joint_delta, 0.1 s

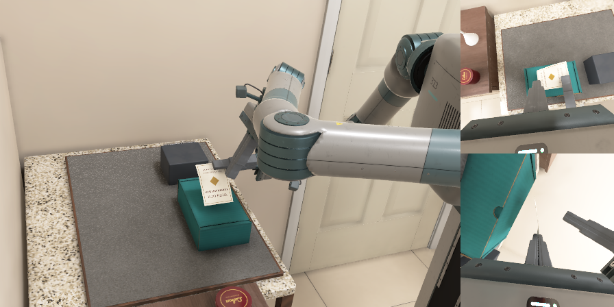R joints -7 39 -29 130 137 35 -42, 563 -218 168, 98 21 -1, -7 37 93, 0. L joints 88 -5 -95 103 -115 98 118, 536 -137 203, 41 9 -91, 21 -98 0, 0. Torso joints 766. Base. Camera 718 900 901, -14 -84 -52, -99 11 8

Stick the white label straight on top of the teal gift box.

R487489506486478482512499 L487497487481484485490500 B500500500
